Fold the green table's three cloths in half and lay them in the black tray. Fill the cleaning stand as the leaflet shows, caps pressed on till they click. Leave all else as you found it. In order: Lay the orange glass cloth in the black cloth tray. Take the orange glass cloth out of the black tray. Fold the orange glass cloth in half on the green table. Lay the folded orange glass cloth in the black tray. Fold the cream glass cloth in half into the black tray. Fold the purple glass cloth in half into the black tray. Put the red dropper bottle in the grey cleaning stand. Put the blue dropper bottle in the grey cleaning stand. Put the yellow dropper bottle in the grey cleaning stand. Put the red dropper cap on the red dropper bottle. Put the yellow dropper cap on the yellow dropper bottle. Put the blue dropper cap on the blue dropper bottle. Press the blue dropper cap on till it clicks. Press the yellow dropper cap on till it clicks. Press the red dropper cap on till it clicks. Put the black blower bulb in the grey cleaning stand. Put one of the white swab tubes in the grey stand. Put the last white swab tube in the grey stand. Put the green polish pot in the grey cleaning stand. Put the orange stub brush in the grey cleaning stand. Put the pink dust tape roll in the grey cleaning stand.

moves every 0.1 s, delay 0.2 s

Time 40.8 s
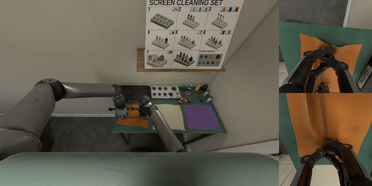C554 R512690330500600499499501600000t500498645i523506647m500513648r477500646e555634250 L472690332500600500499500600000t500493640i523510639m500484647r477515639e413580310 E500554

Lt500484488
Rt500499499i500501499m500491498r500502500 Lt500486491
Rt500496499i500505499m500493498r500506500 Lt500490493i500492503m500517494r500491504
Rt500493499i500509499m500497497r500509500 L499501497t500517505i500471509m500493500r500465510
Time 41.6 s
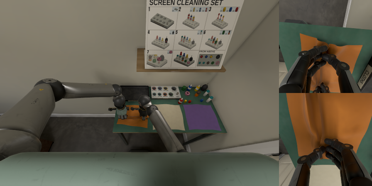C554 R512690330500600499499501600000t500491645i523508646m500508646r477508646e555634250 L472690332500600500499500600006t500505644i523488647m500481647r477488647e413580310 E500554

R501499500t500487500i500512500m500513501r500512500 Lt500528492i500484497m500483497r500488498
Rt500487500i500512500m500512500r500512500 Lt500508497i500494499m500497499r500497499
Rt500487500i500512500m500512500r500512500 Lt500499500m500504500r500502500
Rt500487500i500512500m500512500r500512500 Lt500494502i500503501m500506501
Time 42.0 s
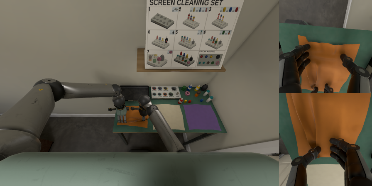C554 R512689330500600500499500600027t500477645i523522646m500522647r477521646e555634250 L472690332500600500500500600091t500554644i523449646m500445646r477447646e413580310 E500554

Rt500487500i500512500m500512500r500512500 L500499498i500503501
Rt500487500i500512500m500512500r500512500 Lr500501500
Rt500487500i500512500m500512500r500512500
Rt500489500i500511500m500511500r500511500 Li500501500
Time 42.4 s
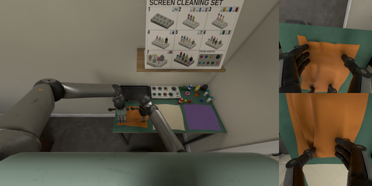C554 R512689330500600500499500600055t500463645i523536647m500536647r477535647e555634250 L472690331500600500500500600086t500553644i523448646m500449646r477449646e412580310 E500554

hold
hold
hold
hold
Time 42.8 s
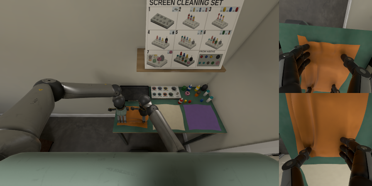C554 R512689330500600500499500600080t500451645i523549647m500548647r477548647e555634250 L471690331500600500500500600085t500552645i523449647m500449646r477449646e412580309 E500554

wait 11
R500497499t500504500i500498500m500498500r500498500 L501496499t500498500i500502500m500503500r500503500
R500494499500501501500t500508500i500494500m500494500r500494500 L501494499t500494500i500506500m500507500r500507500
R500492498t500511500i500491500m500491500r500491500 L500492499t500491500i500509500m500510500r500510500
R501491498t500509500i500489500m500489500r500489500 L500491499t500489500i500511500m500511500r500511500
R501493497t500501500i500499500m500499500r500499500 L501492499i500505500m500506500r500506500
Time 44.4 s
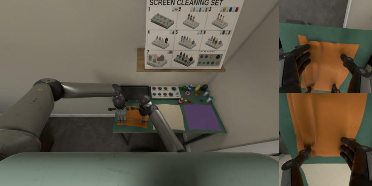C554 R512688330500600500500500600078t500452645i523548647m500548647r477548647e555634250 L472689331500600500500500600081t500551645i523451647m500452646r477452646e412579309 E500554

R500497496t500513498i500492499m500492499r500492499 L501495498499501500500t500494500i500505500m500505500r500505500
R500498494499500500500t500501500i500498500m500498500r500498500 L501498495t500499500i500505500m500505500r500505500
R501499491t500505500i500496500m500496500r500496500 L501499493499500500500t500491499i500510499m500510500r500510500
R501499489499500500500t500498500i500499500m500499500r500499500 L501499490498500500500t500498500i500501500m500500501r500500501
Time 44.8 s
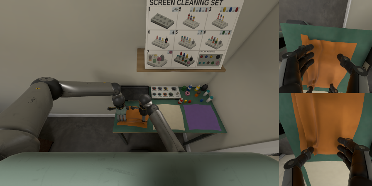C554 R512686329500600500500500600063t500460645i523540647m500540647r477540647e555634249 L472686331500600500500500600062t500541645i523460647m500461646r477461646e411578310 E500554

R501500490498500500500 L501499491498500500500m500498500
R500500493 L501500493m500496500r500496500
R500501496t500499500 L501501496499500500500
R501504498 L501503498
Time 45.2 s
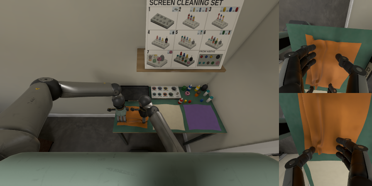C554 R512686325500600497500503600057t500462645i523537646m500537646r477537646e554635246 L472686328500600497500503600055t500537645i523465646m500465647r477465647e411578310 E500554

R501506499 L501505499
R501507499 L500507499
R500507499 L500507499
R500507499 L500505498
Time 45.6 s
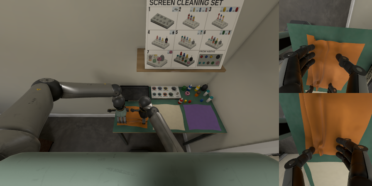C554 R512687324499600497500503600057t500462645i523537646m500537646r477537646e555635246 L472688327500600496500504600057t500538645i523463647m500463646r477463646e411579309 E500554

R500504499 L500503499
R501502499
Rr500501500 L501500499
hold
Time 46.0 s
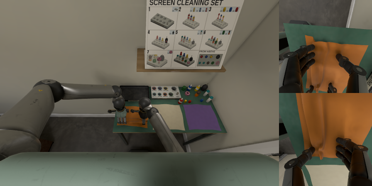C554 R512690324500600497500503600057t500462645i523537646m500537646r477536646e555635246 L472690327500600496500504600057t500538645i523463647m500463646r477463646e412580309 E500554

hold
R501501499500500500500t500503500i500497500m500497500r500497500 L501501499t500497500i500504500m500503500r500503500
R501501498501500500500t500507500i500493500m500493500r500493500 L501501499501500500500t500493500i500507500m500507500r500507500
Rt500510500i500490500m500490500r500490500 Lt500490500i500510500m500510500r500510500
R501501498t500512500i500488500m500488500r500488500 Lt500488500i500511500m500512500r500512500
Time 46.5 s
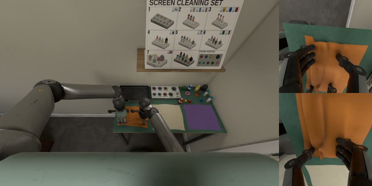C554 R512690325500600498500502600056t500462645i523536646m500536646r477536646e556635246 L472690327500600497500503600055t500537645i523464647m500464647r477464647e412581309 E500554

Rt500512500i500488500m500488500r500488500 Lt500488500i500512500m500512500r500512500
Rt500512500i500488500m500488500r500489500 Lt500488500i500512500m500512500r500512500
Rt500510500i500489500m500490500r500488500 Lt500488500i500511500m500505500r500505500
Rt500511497i500495499m500495499r500493499 Lt500501500i500506500m500505500r500505500
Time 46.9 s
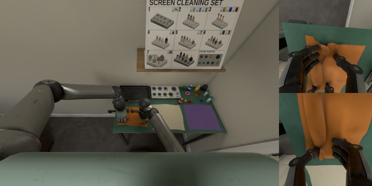C554 R512690324499600499500501600031t500475645i523524646m500523646r477526647e556635245 L472690327500600498500502600034t500529645i523476647m500477647r477477647e412581309 E500554

Rt500522490i500489496m500489496r500486496 Lt500494498i500504499m500503499r500503499
Rt500528485i500486494m500485494r500482493 Lt500482493i500509496m500510497r500510497
Rt500520490i500489496m500488496r500486495 Lt500471487i500515494m500515494r500515494
Rt500509497i500494499m500493499r500493499 Lt500472486i500516494m500515494r500515494
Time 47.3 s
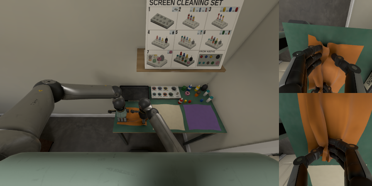C554 R512691324500600498500502600004t500491640i523513644m500513644r477516645e556635246 L472690327500600498500502600022t500524645i523482647m500483646r477483646e412581309 E500554

Rt500502501i500500502m500492499r500500502 Lt500483492i500511497m500510497r500510497
Rt500498503i500503503m500494499r500503503 Lt500493498i500504500m500509498r500503500
Rt500497503m500495499r500504502 Lt500499501i500498502m500509498r500499502
Rt500496503i500503502r500503502 Lt500503503i500496503m500507499r500497503
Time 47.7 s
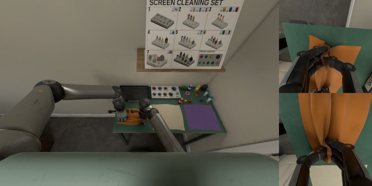C554 R512691324500600498500502600000t500498639i523506643m500513646r477507643e556635245 L472691327500600497500503600000t500503637i523498641m500488645r477498641e412581309 E500554

Rt500495503m500496499r500503501 Lt500505504i500496503m500506499r500496503
Rt500495503i500502501m500497500r500502501 Lt500506504i500496502m500505499
Ri500502501m500498500 Lt500506503m500504499
Rt500497502m500499500r500501501 Lt500504502i500498501r500498501
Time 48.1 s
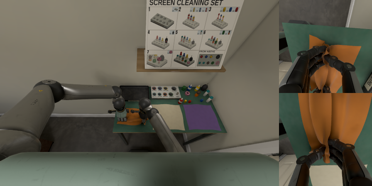C554 R512691324500600498500502600000t500493642i523509645m500511646r477510645e556635245 L472691327500600497500503600000t500506640i523494644m500490646r477495644e412581309 E500554

Rt500497501 Lt500504502m500501500
Li500498501r500498501
Lt500503501
Lt500502501
Lt500502501
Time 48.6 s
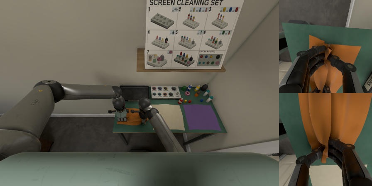C554 R512690324500600498500502600003t500490644i523510646m500511646r477511646e556635245 L472691327500600497500503600002t500512643i523493645m500492646r477493645e412581309 E500554

Lt500501501
Rt500503500i500499500m500498500r500499500 Lt500498500i500500501m500502500r500501500
Rt500505498i500498499m500497499r500498499 Lt500496499i500501500m500502499r500502500
Li500502500m500503500
Lr500502500
Rr500499500 Lt500497499i500502500
